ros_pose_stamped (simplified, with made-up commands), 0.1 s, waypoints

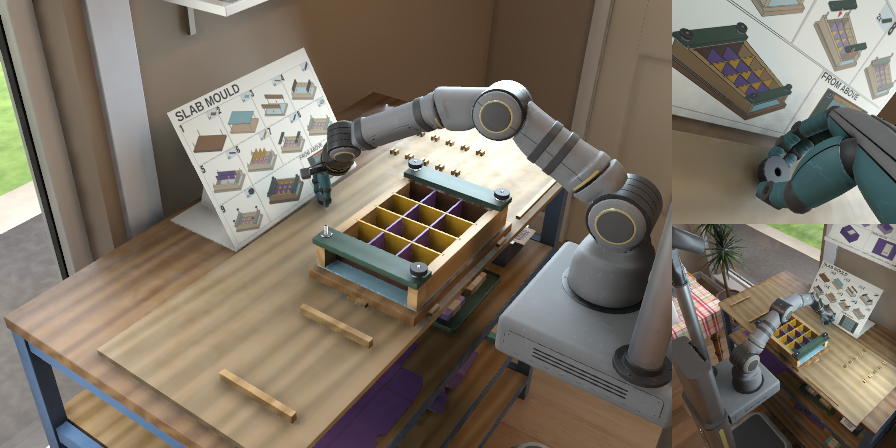R 661 51 29, 0 0 -100, 81 -58 0, 22, tips 13 21 104, 20 54 105, 5 56 105. Base. Camera -196 1109 879, 51 -65 -56, -79 -61 -1
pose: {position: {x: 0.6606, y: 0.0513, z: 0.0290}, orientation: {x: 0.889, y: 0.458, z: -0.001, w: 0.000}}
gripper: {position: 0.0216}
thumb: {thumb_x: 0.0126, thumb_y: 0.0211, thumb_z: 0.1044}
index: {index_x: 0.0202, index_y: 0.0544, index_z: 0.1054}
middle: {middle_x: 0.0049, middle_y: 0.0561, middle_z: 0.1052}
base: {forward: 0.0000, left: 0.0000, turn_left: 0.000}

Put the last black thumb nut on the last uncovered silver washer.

pose: {position: {x: 0.6397, y: 0.0761, z: 0.0486}, orientation: {x: 0.869, y: 0.495, z: -0.001, w: 0.001}}
gripper: {position: 0.0071}
thumb: {thumb_x: 0.0135, thumb_y: 0.0320, thumb_z: 0.1017}
index: {index_x: 0.0191, index_y: 0.0487, index_z: 0.1037}
middle: {middle_x: 0.0047, middle_y: 0.0504, middle_z: 0.1032}
base: {forward: 0.0008, left: -0.0005, turn_left: 0.000}
